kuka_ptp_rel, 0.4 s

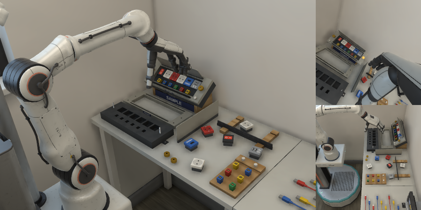R joints -5 -17 108 -20 61 -10, 536 49 322, 0 0 -100, 100 0 0, 136, tips 21 -16 175, 30 148 177, 6 149 178, -18 150 173, -40 147 146. Torso joints 413. Base. Camera -303 -835 929, 57 64 -52, 71 -70 -8

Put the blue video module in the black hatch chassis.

PTP_REL {A1 0.03, A2 -0.04, A3 0.59, A4 0.20, A5 -0.65, A6 0.21}
SET_torso({t1 -20.6})
